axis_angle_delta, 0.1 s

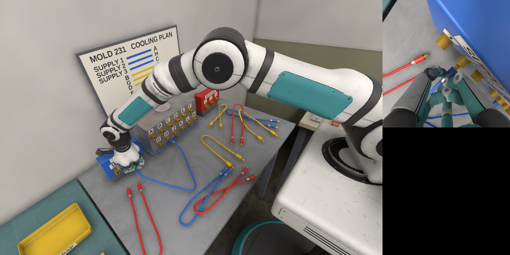R 689 318 83, 14 -2 -99, -15 -99 0, 14, tips 0 -12 147, -13 4 120, 10 14 150, -6 14 147, 20 7 92. Base. Camera 140 459 678, 57 -53 -63, -73 -68 -9

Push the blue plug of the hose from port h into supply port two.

position: 0.5 0.0 0.0; gripper: 0.0; thumb: 0.0 2.0 -1.3; index: -0.2 0.1 -0.3; middle: -1.1 -1.6 -1.0; ring: 0.6 -1.5 -0.9; little: 0.0 0.0 0.2
base: 0.0 0.0 0.0
